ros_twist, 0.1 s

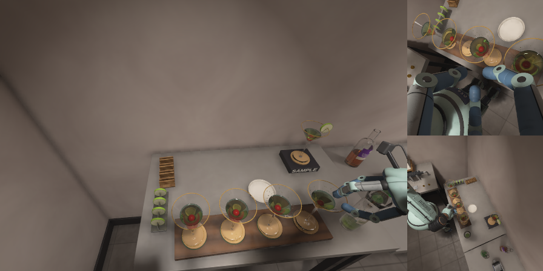R 267 -159 336, 34 55 -76, -6 -79 -60, 27, tips 0 -21 147, 19 10 146, -19 11 147. Base. Camera 53 204 751, 75 -6 -66, -8 -100 0

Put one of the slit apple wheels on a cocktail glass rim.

twist: {linear: {x: 0.023, y: 0.123, z: 0.023}, angular: {x: -0.30, y: -0.14, z: 0.65}}
gripper: {position: 0.027}
thumb: {thumb_x: 0.000, thumb_y: 0.000, thumb_z: 0.000}
index: {index_x: 0.000, index_y: 0.000, index_z: 0.000}
middle: {middle_x: 0.000, middle_y: 0.000, middle_z: 0.000}
cmd_vel: {linear: {x: 0.000, y: 0.000}, angular: {z: 0.00}}
